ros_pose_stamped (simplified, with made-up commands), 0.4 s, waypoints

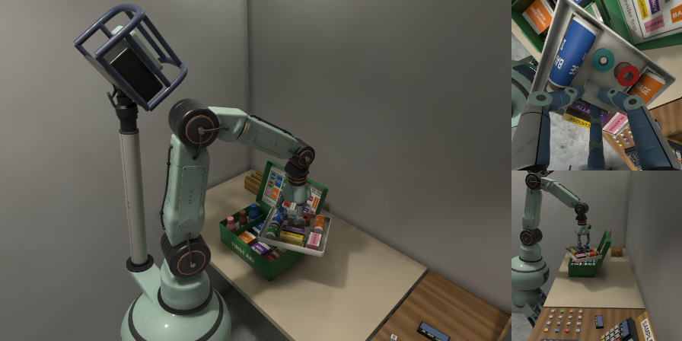R 345 -86 243, 0 0 -100, 50 -87 0, 20, tips 0 -29 145, 11 5 146, -12 5 146. Base. Camera -334 -660 962, 57 64 -51, 74 -67 -1
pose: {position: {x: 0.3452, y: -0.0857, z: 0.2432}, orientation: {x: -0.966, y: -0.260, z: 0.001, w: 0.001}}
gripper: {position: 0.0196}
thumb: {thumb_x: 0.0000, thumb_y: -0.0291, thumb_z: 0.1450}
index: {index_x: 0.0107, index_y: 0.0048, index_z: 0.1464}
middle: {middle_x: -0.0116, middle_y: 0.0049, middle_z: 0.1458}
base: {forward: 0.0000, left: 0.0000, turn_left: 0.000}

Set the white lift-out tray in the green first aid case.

pose: {position: {x: 0.3354, y: 0.0340, z: 0.1934}, orientation: {x: -1.000, y: -0.017, z: -0.001, w: 0.004}}
gripper: {position: 0.0047}
thumb: {thumb_x: 0.0000, thumb_y: -0.0184, thumb_z: 0.1411}
index: {index_x: -0.0093, index_y: -0.0032, index_z: 0.1335}
middle: {middle_x: 0.0065, middle_y: -0.0023, middle_z: 0.1348}
base: {forward: -0.0001, left: 0.0000, turn_left: 0.000}
